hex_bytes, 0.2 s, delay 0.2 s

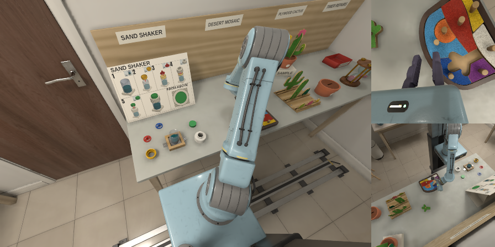R 366 578 585, 68 73 0, 1 -1 -100, 25. Base. Camera 649, 0 79 61, 100 0 0

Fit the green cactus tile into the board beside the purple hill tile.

8C86098B88617FE77BA7F800800800
